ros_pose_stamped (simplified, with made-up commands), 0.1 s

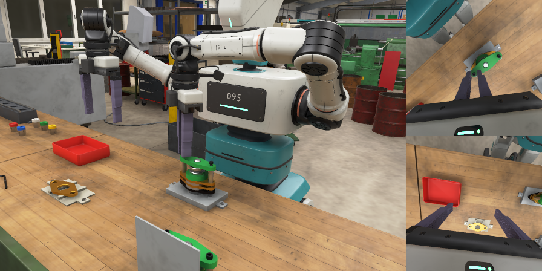R 400 -291 177, 0 0 -100, 1 100 0, 128. L 349 -16 117, 0 -1 -100, 50 87 -1, 19. Base. Camera 934 496 418, -75 -58 -32, -62 79 2
right_pose: {position: {x: 0.4003, y: -0.2913, z: 0.1769}, orientation: {x: -0.005, y: -1.000, z: 0.000, w: 0.000}}
right_gripper: {position: 0.1280}
left_pose: {position: {x: 0.3488, y: -0.0159, z: 0.1175}, orientation: {x: -0.257, y: -0.966, z: 0.003, w: 0.001}}
left_gripper: {position: 0.0188}
base: {forward: 0.0000, left: 0.0000, turn_left: 0.000}

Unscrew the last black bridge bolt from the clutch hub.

right_pose: {position: {x: 0.4002, y: -0.2913, z: 0.1769}, orientation: {x: -0.005, y: -1.000, z: 0.000, w: 0.001}}
left_pose: {position: {x: 0.3491, y: -0.0163, z: 0.1168}, orientation: {x: -0.478, y: -0.879, z: 0.000, w: 0.001}}
